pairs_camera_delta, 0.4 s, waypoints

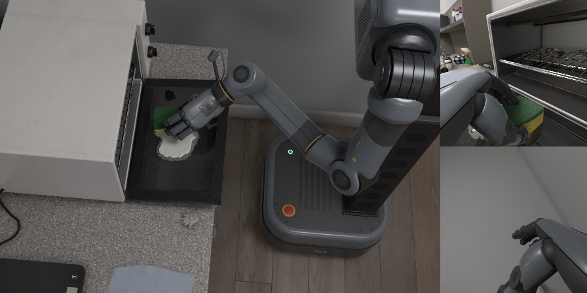R -75 -500 1268, -64 73 -23, -71 -68 -18, 96, tips 17 -13 122, 29 106 124, 6 107 125, -18 107 121. L -118 -74 1556, -62 20 76, 49 -65 58, 43, tips 17 -17 124, 26 -74 125, 6 -79 125, -15 -73 121. Camera 2312, 4 -43 -90

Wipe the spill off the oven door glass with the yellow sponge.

R: position x=+0 y=+0 z=+0 | L: position x=-2 y=+22 z=-10 rotation rx=+0.0 ry=+0.0 rz=-0.1 grip=-14 thumb thumb_x=+0 thumb_y=-5 thumb_z=-1 index index_x=+0 index_y=+0 index_z=-1 middle middle_x=+0 middle_y=+4 middle_z=-1 ring ring_x=+0 ring_y=+1 ring_z=+0
